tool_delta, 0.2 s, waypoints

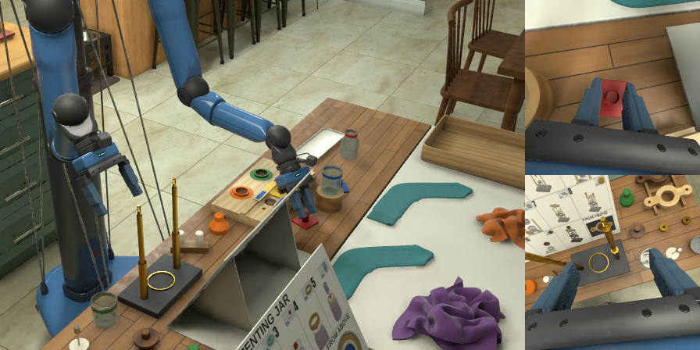R -281 858 1247, 48 80 -36, -60 0 -80, 94. L 174 1095 1568, 40 78 -48, -77 0 -64, 30. Base. Camera 1133, 2 53 85, 100 -4 0

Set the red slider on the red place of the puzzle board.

R500500499 L498500503500500500485 B500500500
